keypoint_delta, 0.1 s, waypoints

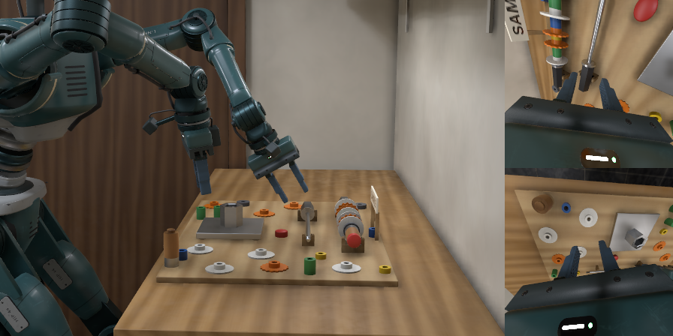R -98 299 1474, 12 98 15, -22 -12 97, 37. L 95 365 1713, 50 86 10, -87 49 8, 43. Base. Camera 453, 0 18 98, 100 0 0

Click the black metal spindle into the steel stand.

R501502464483501556533471548 L500500500500500500500500501 B500501500
